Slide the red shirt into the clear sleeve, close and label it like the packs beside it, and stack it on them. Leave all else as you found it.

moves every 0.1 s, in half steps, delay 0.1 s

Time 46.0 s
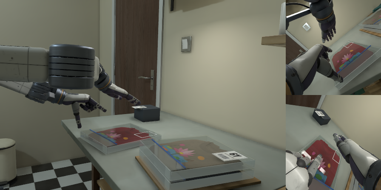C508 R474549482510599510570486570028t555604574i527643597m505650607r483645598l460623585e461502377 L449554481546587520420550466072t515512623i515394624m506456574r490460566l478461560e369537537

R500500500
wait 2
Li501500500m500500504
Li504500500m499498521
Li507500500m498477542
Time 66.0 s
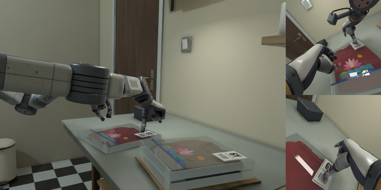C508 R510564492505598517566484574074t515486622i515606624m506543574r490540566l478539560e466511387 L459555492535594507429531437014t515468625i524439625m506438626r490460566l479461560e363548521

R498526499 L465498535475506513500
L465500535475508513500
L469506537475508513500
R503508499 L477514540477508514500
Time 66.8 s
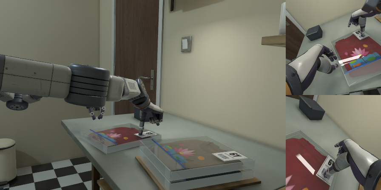C508 R509566491505599516566485574072t515487623i515606624m506543574r490540566l478539560e467512386 L450560505519595476421500439014t515468625i524439625m506438626r490460566l479461560e348545529

R491480477499502502500 L508518510
R481486456498506506500 L502506504500500500500
R471486434496510509500t499500500
R466486421495512511500
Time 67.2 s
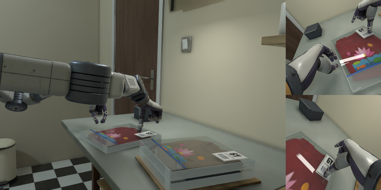C508 R507563487504599516567486573071t516488623i515606624m506543574r490540566l478539560e468510381 L452564508519595475421500438014t515468625i524439625m506438626r490460566l479461560e347546528

R461486413495512511500
R459490409494512513500
R460500412496512514500
R462512418497512512500
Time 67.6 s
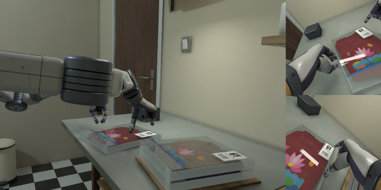C508 R499560470498599513574493567071t515488623i515606624m506543574r490540566l478539560e471508364 L452564508519595475421500438014t515468625i524439625m506438626r490460566l479461560e347546528

R470520435496510509500
R480520454497506508500
R489514476
hold
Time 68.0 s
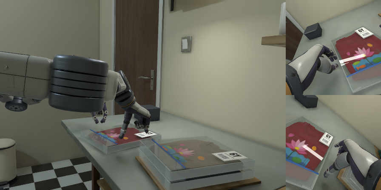C508 R493563456492599512579499562071t515488623i515606624m506543574r490540566l478539560e470508352 L452564508519595475421500438014t515468625i524439625m506438626r490460566l479461560e347546528

hold
hold
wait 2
L499498497
hold
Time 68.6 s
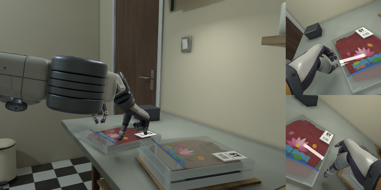C508 R492564455491599511579500562071t515488623i515606624m506543574r490540566l478539560e470509351 L452564508519595475421500438014t515468625i524439625m506438626r490460566l479461560e347546528

L498498499
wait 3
Li500499500
Lt500507501i500491502m500505497
Lt499521502i498476503m499516481
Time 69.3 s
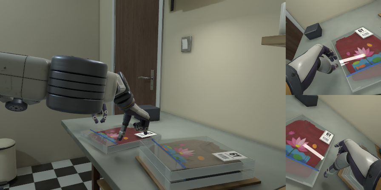C508 R492564455491599511579500562071t515488623i515606624m506543574r490540566l478539560e470509351 L451564508519595475421500438014t515468625i524438625m506439626r490460566l479461560e347546529

Lt500534501i494465500m499519463
Lt501533498i495468496m499510461
Lt501524496i496480496m501501472
Li496491497m501500489
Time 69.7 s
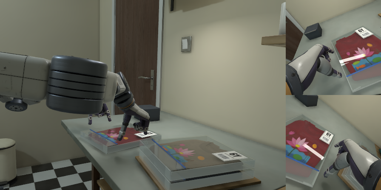C508 R492564455491599511579500562071t515488623i515606624m506543574r490540566l478539560e470509351 L451564508519595475421500438060t515504625i519399625m505458584r490460566l479461560e347546529

Lm501500495
Lm501499497
hold
Lm500500499
hold
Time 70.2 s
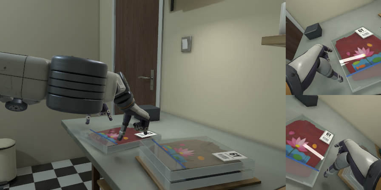C508 R492564455491599511579500562071t515488623i515606624m506543574r490540566l478539560e470509351 L451564508519595475421500438072t515512623i515394624m506457574r490460566l479461560e347546529

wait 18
R499520502 L501522498
R498540503 L501542498
R497554505 L500554496
R497548505 L502546497e490512493
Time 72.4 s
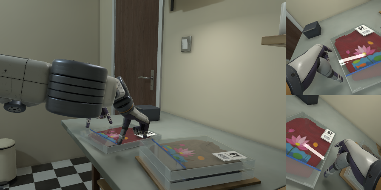C508 R492569456491599511579500562071t515488623i515606624m506543574r490540566l478539560e470511352 L451569507519595475421500438072t515512623i515394624m506457574r490460566l479461560e346547528

R491532511 L507530490e502508494
R487512516 L511512486e512506493
R490500512 L510500488e513504494
R497496505 L504494493
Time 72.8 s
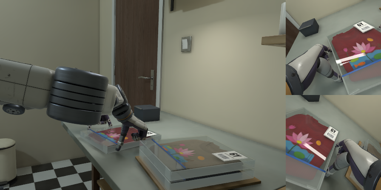C508 R490574458491599511579500562071t514488623i514606624m506543574r490540566l478539560e470514354 L453574505519595475421500438072t514512623i515394623m506457574r490460566l479461560e346549526

R498472503500500500500t502500500 L500472496i501500500
R498446503i502500500 L502446497
R497422501t503500500 L501422498t503500500
R499414497t504500500 L503414495i502500500
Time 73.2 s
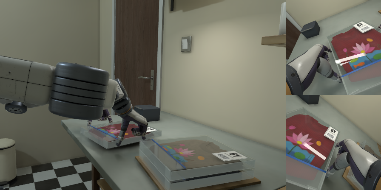C508 R490568458492599511579500561071t513488622i514605624m506543574r490540566l478539560e470512354 L453568505519595476421500438072t513512623i514394623m506457574r490460566l479461560e348548527

R512418482500502500500 L518418480500504500500t504500500
R526432464500504500500 L537432465500506500500i503500500
R541458441500508500500t504500500i502500500 L560458444500508500500
R555482423500510500500 L576482430500510500500t504499500
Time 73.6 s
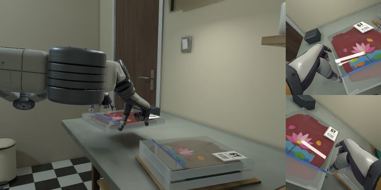C508 R494553453492599511580500560071t514488622i515605623m506543574r490540566l478539560e471505350 L458553501518595475420500440072t514513622i515394623m506457574r490460566l479461560e357543527

R560494415500512500500t504498499 L583496423500512500500i502501501e585492460
R559498417502510501500t504496498 L583498423499514497500t505499500i502503501
R556498417502510501500i502500500 L582496425499512497500t505499500i502505502
R556498417500512500500t504496499i502498501 L583496423499512497500t505498501i502506502
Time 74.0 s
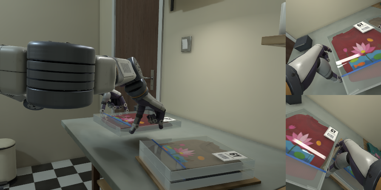C508 R506553436493599512585500553073t514486621i515605623m506543574r490540566l478539560e468504338 L473552487516595474415500447071t514512622i515395623m506457574r490460566l479461560e373541520

R559496417500512500500i502497501 L584496421501512498500t506496501i502506502
R558498418500510500500i502496502 L584498421501512498500t507495502i502507502
R558498418500510500500i502496502 L583498420500512500500t506495502i502506502
R557500420500510500500i502496501 L582498422498512499500i502505501
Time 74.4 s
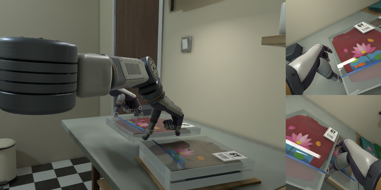C508 R518552419494599512589500546074t515484620i515602625m506543574r490540566l478539560e464503327 L490552473514595473412500453069t515512622i516400625m506457574r490460566l479461560e388539508

R556498422500510500500i502496501 L582496422499512497500t506496501i502505501e565462433
R557498420500510500500 L583498420499512497500e563456429
R557496423503512499500 L583496420499512497500i501503501e562440430
R557498423503512499500 L584498419498512499500e558422428
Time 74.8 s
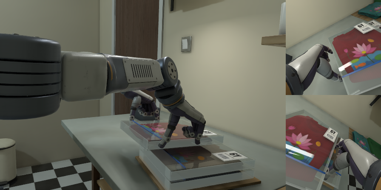C508 R529553403494599512592501539074t515482620i515600625m506543574r490540566l478539560e461503320 L505552459511595472408499461065t515510623i516403626m506457574r490460566l479461560e401531495

R555498426501510498500i503497501 L582496422498510499500i501503501e554410421
R549498432500508500500t503501501 L575496429499508497500e549414406
R530496457 L548494452e532444428
R511496486i503497501 L520494477499502497500
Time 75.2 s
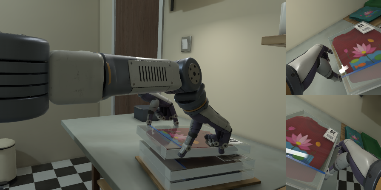C508 R540553387495599513595501532074t515482620i515599625m506543574r490540566l478539560e459503317 L520553445509595471405499468065t515510623i516404626m506457574r490460566l479461560e412515479

Rt502502500
R497496508 Lt506499500
Ri503496501 Li501501500
Rt502500500
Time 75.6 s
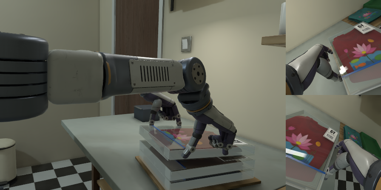C508 R541552387495599513595500532073t515483620i515599625m506543574r490540566l478539560e459503316 L521552444510595471405500468064t516510623i516404626m506457574r490460566l479461560e414513476

R500500504 L503498492t505498500i501500500
R502506508i503496501 L503504495
R506514509 L505512496500498500500
R505516508t501501501 L506516494t505499500e503494488
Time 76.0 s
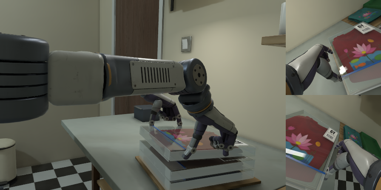C508 R542553387495599513595500532073t515482619i515598625m506543574r490540566l478539560e459503317 L522553444510595471405500468064t515509623i516404626m506457574r490460566l479461560e414513475

R501516506i503496501 L504516493t504499500e502494494
hold
Ri502495501 Lt504499500
Rt501500500 Li500501500
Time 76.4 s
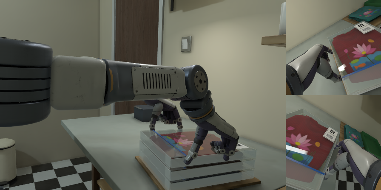C508 R542556387495599513595500532072t515483620i516597626m506543574r490540566l478539560e459504318 L522556444510595472406500467063t514509622i516404626m506457574r490460566l479461560e414512474

R497500505
Ri502496501
R498500503 L500498496
R503496492 L496496507
R506490480i502496501 L492490519e495488530
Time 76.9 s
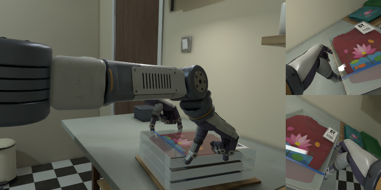C508 R542556386495599513595500532071t515483620i516595626m506543574r490540566l478539560e459505317 L522556444510595472405500467063t514509622i515405626m506457574r490460566l479461560e414512474

R507466478t499502502 L490468522i501498500e494470539
R501440479t499503502i498509498 L489440517t499502501i500492499e494448539
R486424477t500504502i498513497 L476426504t497503501i499491498e492444545
R470422469t500502501i498511498 L463424495t497503500e488448552
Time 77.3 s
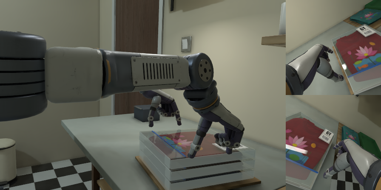C508 R543548383495599514595500532069t515486622i517597626m506543574r490540566l478539560e458503316 L520548448510595471406500467067t517510623i516399625m506457574r490460566l479461560e413507481

R454432461i499505499 L446432484i500497499e482460560
R446442455 L438440479e477460557
R448450459 L439452477e477462550
R455462466i500501500 L451462480e484468532
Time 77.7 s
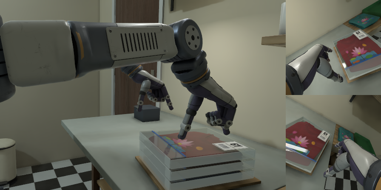C508 R534535375496599514595500532071t515488623i515605624m506543574r490540566l478539560e452499307 L510534444511595471406501467071t515512623i515394624m506457574r490460566l479461560e410498492

R474478481 L472478489
R491494492
L500498500
hold
